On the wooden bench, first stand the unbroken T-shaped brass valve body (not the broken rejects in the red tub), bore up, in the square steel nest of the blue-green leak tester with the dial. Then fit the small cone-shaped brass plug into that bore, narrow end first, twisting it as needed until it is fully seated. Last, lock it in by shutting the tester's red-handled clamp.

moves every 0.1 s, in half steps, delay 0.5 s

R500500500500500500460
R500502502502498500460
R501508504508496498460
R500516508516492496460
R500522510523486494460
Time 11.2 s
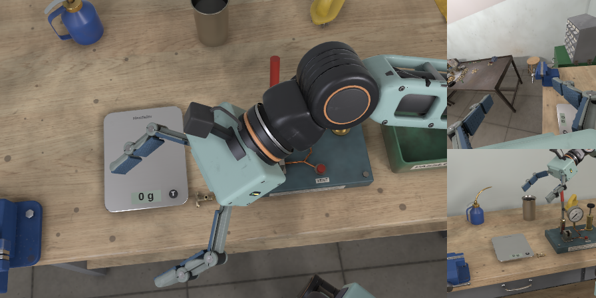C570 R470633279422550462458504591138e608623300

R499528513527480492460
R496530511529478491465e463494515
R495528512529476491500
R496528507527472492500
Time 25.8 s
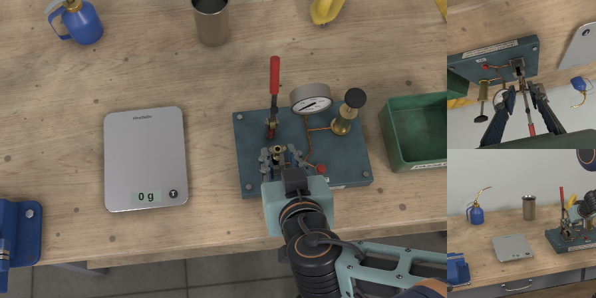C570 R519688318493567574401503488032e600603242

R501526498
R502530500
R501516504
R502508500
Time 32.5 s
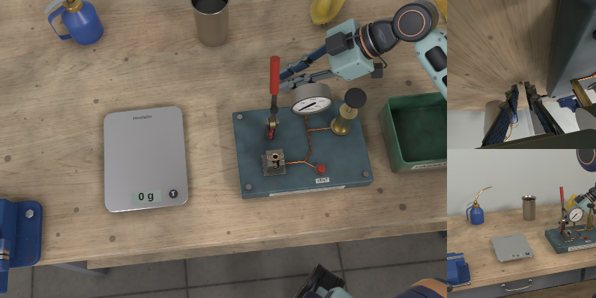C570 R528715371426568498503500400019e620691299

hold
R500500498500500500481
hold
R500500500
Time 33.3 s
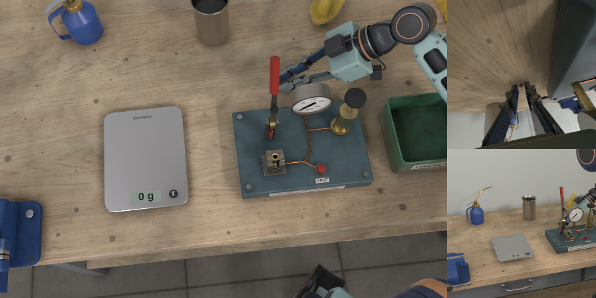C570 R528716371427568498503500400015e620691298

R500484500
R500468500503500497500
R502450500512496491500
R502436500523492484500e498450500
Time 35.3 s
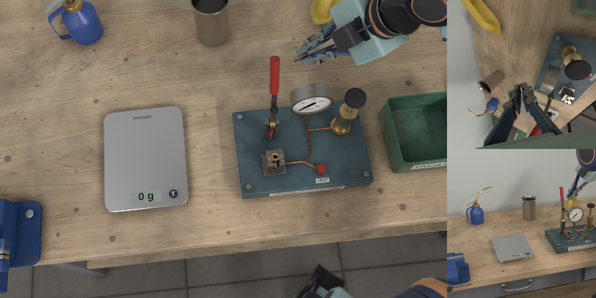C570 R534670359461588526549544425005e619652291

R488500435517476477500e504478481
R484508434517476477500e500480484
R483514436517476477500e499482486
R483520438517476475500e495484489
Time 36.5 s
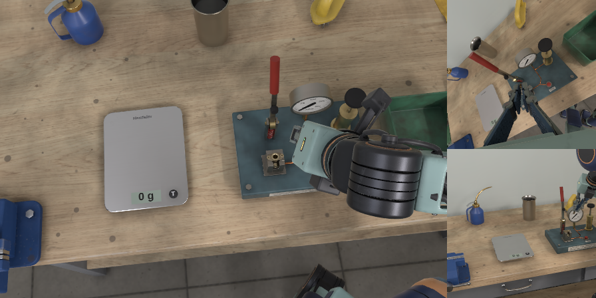C570 R527670319488585552595525482005e620636279

R489526480505488488500
R493520487504492493500
R497512495503496495500
R500506498
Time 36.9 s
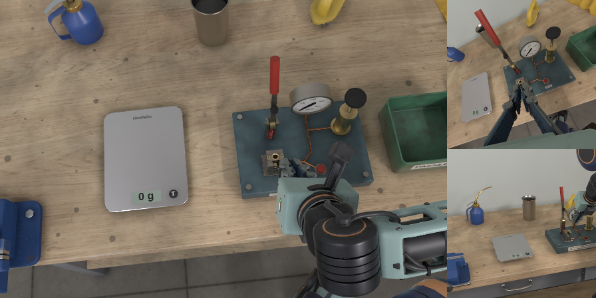C570 R522679309493579560600509500005e615630279

hold
hold
hold
hold
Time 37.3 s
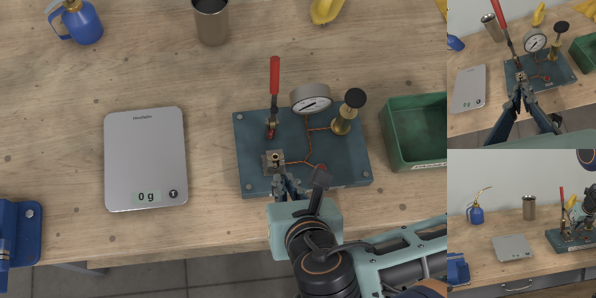C570 R520684305494577564600501508005e610627279

hold
R498500509
R497500521502498500500
R496502536
R497506546
R497510546502498500500
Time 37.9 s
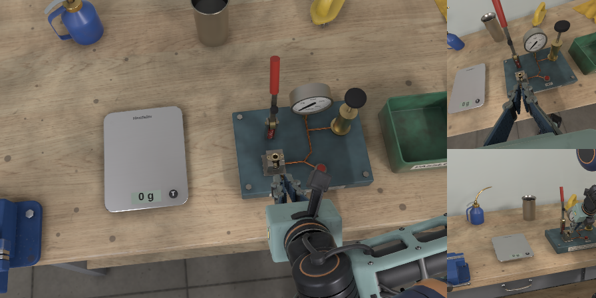C570 R520685305494577564600500509005e610627279

R495514540
R498514525502498500500
R499514513
R499510504
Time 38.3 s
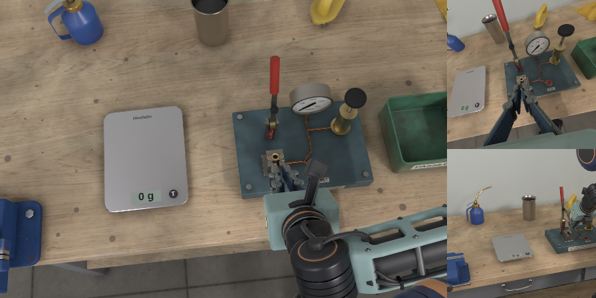C570 R519685310494576564600500509005e610627280

R499506502
hold
hold
hold
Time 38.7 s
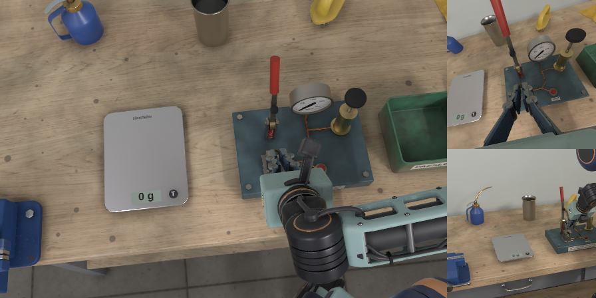C570 R519688317494576565599499510005e610629281

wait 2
R502502500501500498500
R502504500
R500508500e499506506
R500510500
R502508500
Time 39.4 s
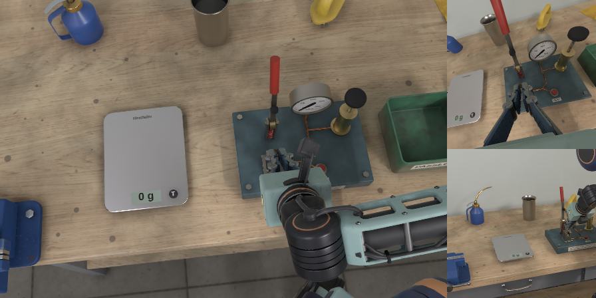C570 R518689318494576565599499511005e610629282

hold
R500502500
hold
hold
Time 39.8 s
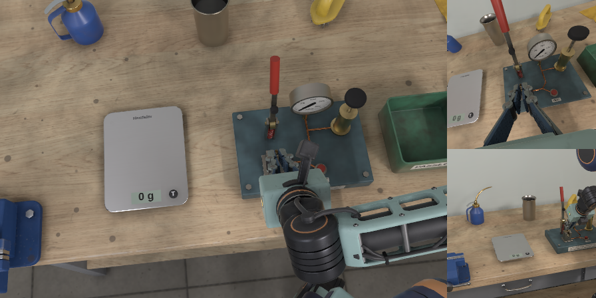C570 R519690318494575565599498511005e610629282

hold
R500504500
R500508500
R500512500
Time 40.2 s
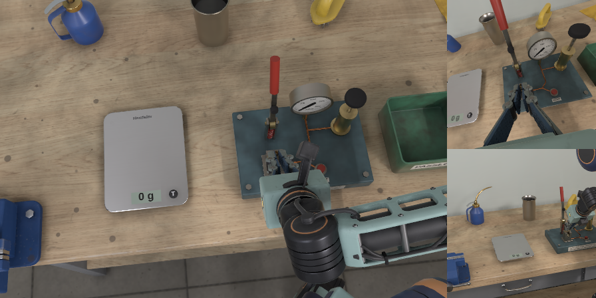C570 R519691318494575565599498511005e610630282

R500514500
R500510500
R500506500498498500510
R500502500498500500509
R500500500500500500500
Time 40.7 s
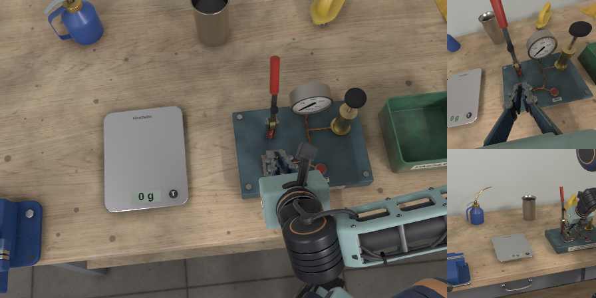C570 R519693318495575565599498511005e609630282

hold
R500500500500500500500
R501496504498508500500
R500492508499514502500
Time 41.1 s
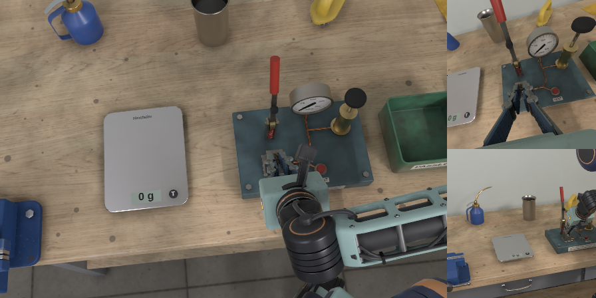C570 R519694318494576565599498511008e609630283

R497492513499514502500
R497496515499512502500
R497498513500510500500
R500500508
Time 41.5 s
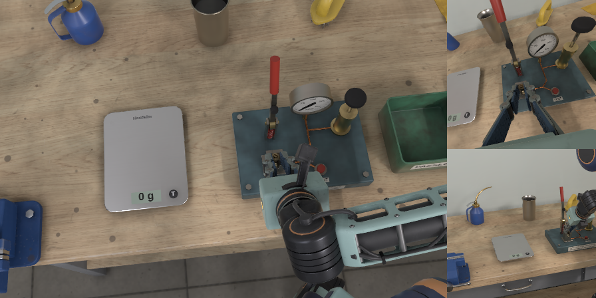C570 R519694318495576565599498510015e609630283

R499500504500502500500
hold
hold
R500500498500500500485
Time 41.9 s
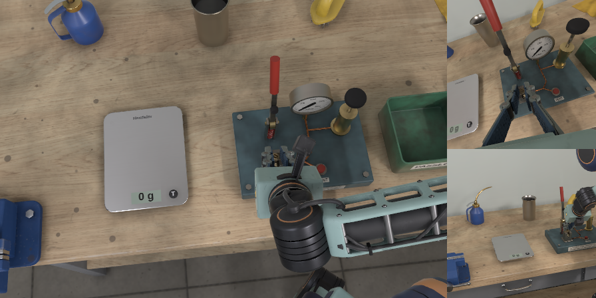C570 R518693321500577564600500500015e606628283

hold
R500500500
hold
hold
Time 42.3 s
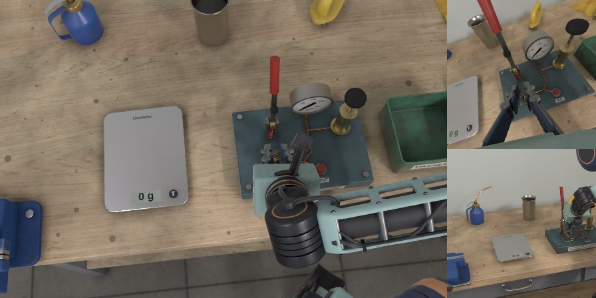C570 R518693322501577564600500499015e604627283

hold
R500500500500498500500
R500502500500492500500
R502504500500484500500e530526505
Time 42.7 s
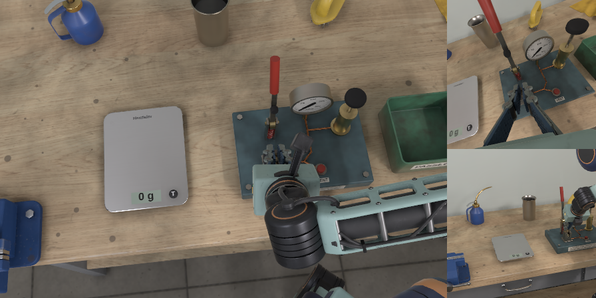C570 R518693322501577564600500499006e604627283

R502504500500476500500
R502506501500470500500
R500508502500472500500
R500508502498478500500
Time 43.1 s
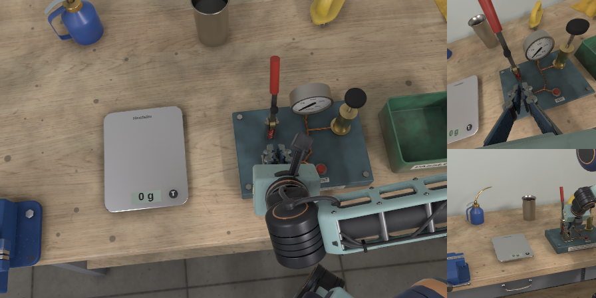C570 R518693322501577564600499499006e604627283

R500510500498498499500
R500510500498518499500
R498512500500530498500e447462509
R500512500498534499500e441462510
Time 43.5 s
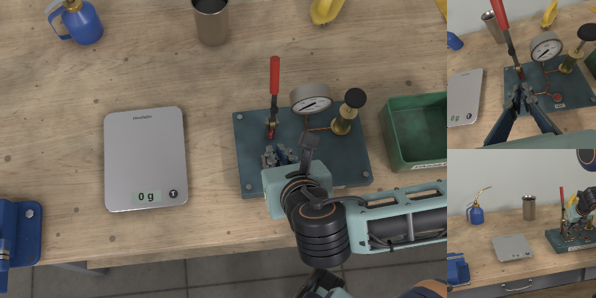C570 R518693322488576564598500518006e613634283

R500512500498522499500
hold
R500512500498502500500
hold
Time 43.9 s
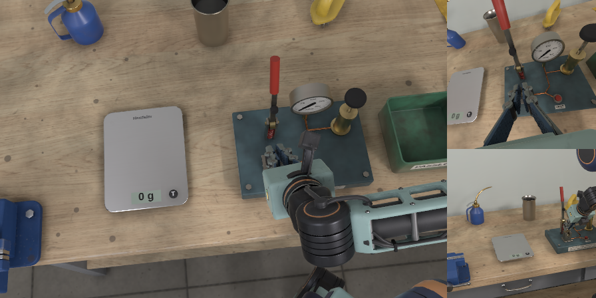C570 R518693322490576564599500516006e614634283

hold
R500508500
R500506500
R500502500
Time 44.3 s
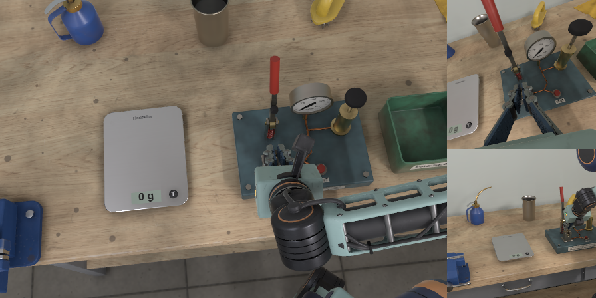C570 R518693322499576565600500503006e606629284

R500500500
R500498500
R500496500
hold
hold
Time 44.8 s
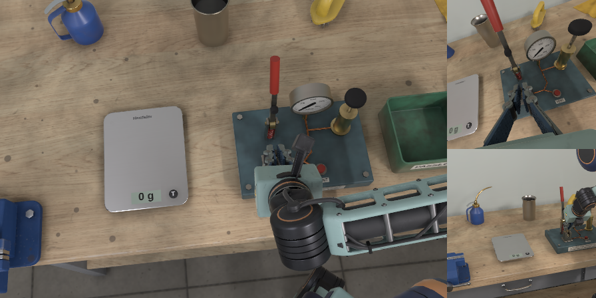C570 R518693322499576565600500502006e606629284

hold
R500502500
R500504500
R500506500
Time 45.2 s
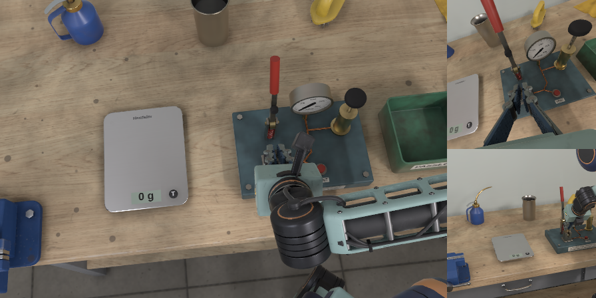C570 R518693322499577564600499502006e606629283

R500504500
hold
R500504500500500500511
hold
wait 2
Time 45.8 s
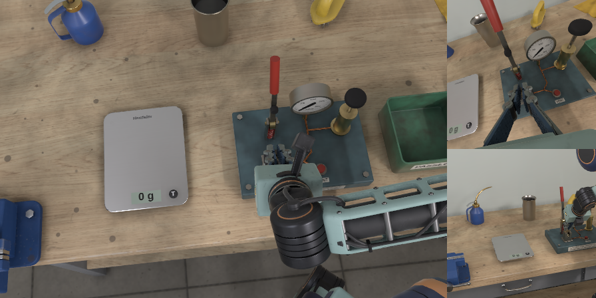C570 R518693322499576565600500502006e606629284

R500498500498500500517
R501486498499498502500
R501466496499496506500
R500436502498490511500e543524492
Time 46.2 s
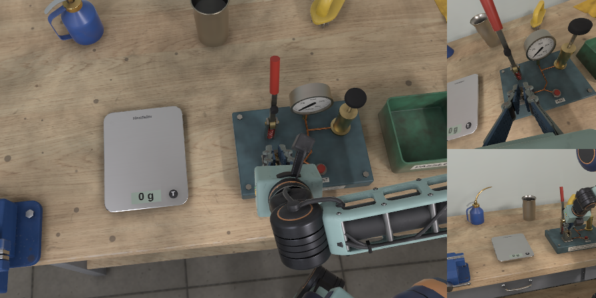C570 R518694322499576565600500502014e606628284

R497410513497484515500e552536494
R497398530497486513500e534524496
R494398545499490506500e506502499
R492408562501498496500e476478502
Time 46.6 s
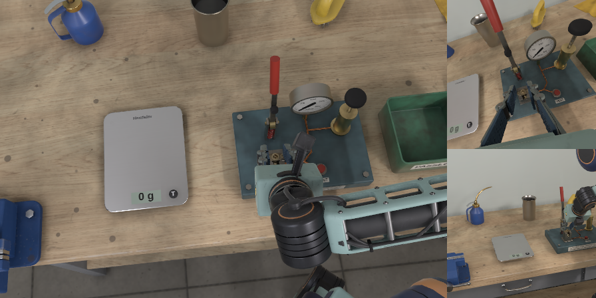C570 R518692321498577564600500503034e607629283

R494424569504504489500e451462503
R493446563505508486500e449464502
R498466552505508486500
R498486533504504493500
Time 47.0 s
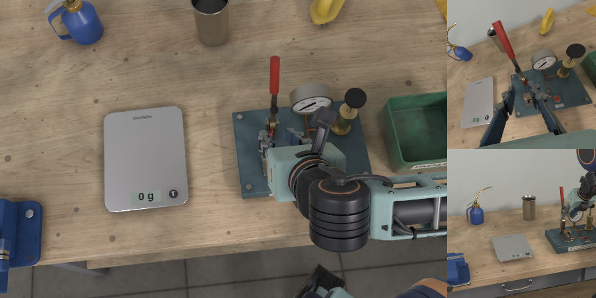C570 R518675324485577562599510512033e615634282

R498496519
hold
R500500502502500500500
hold
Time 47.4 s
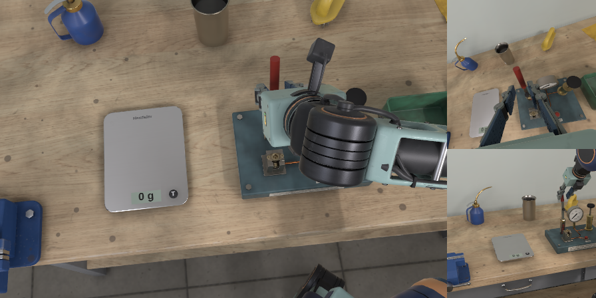C570 R517658337490578562599504511033e607628282

hold
R500500500500500500478
hold
hold
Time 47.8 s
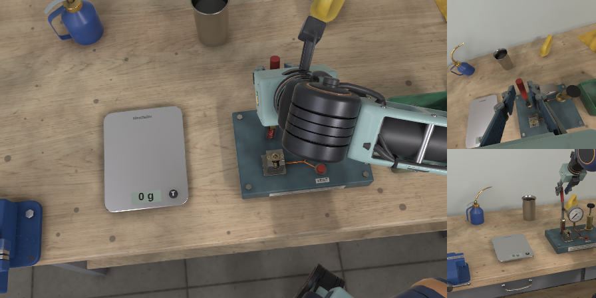C570 R516657342494577563600500509033e604626283

hold
hold
hold
R500500498500500500494
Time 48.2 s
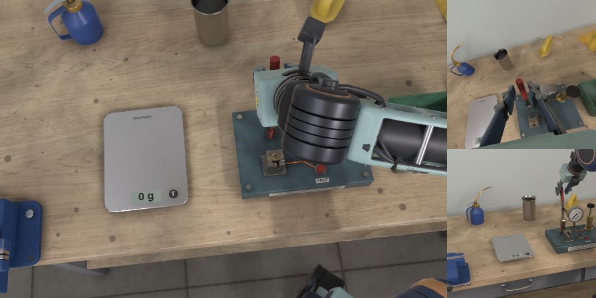C570 R516656342494577564600500509030e604626282

R501498485
R501496471
R504496448
R506498431e513494485
R507508418e515496486
R506520414e515496486
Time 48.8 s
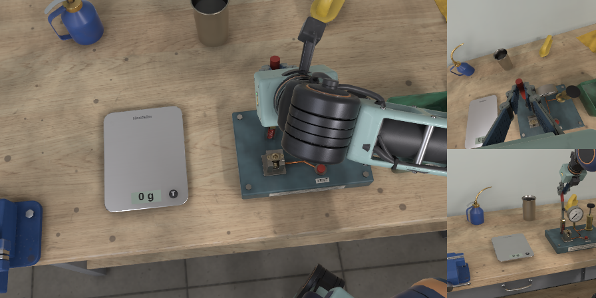C570 R517656342494577564600500509015e604626282

R505532419e513498487
R505542425e510500491
R505552433e509502496
R504560439e506502499
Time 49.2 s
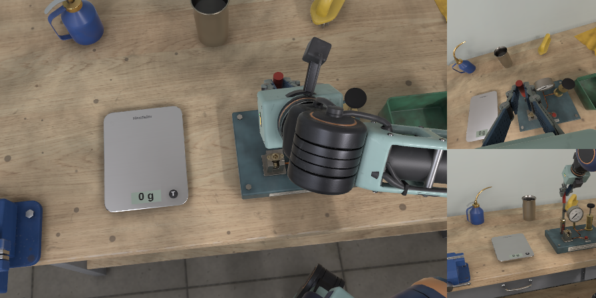C570 R517656333494576565600500509015e606625279

R502566450e502504501
R503568460
R502562473
R500556482
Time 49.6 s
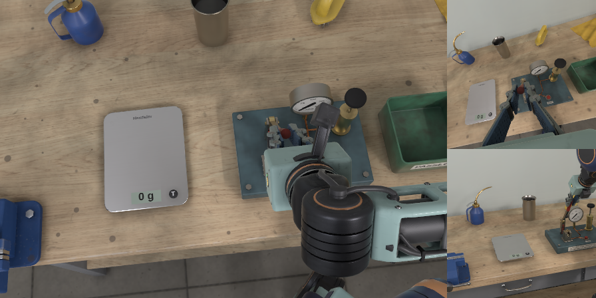C570 R519662315494576565600500509015e609624276

R500544490
R499536494
R499528496
R500520498
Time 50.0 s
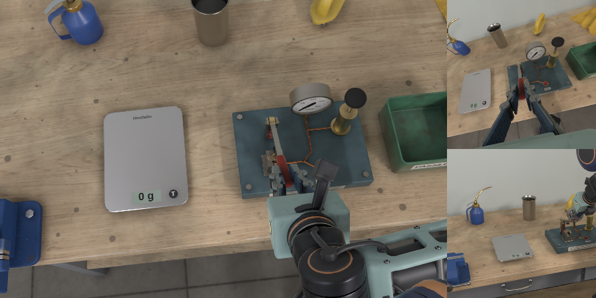C570 R520675304494576565600500509015e610625276

R498510499
R498506500
hold
hold
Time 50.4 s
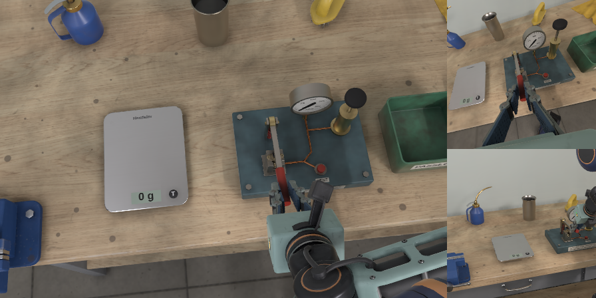C570 R520685301494576564600500509015e609625277

R498506500498500500514
hold
hold
hold
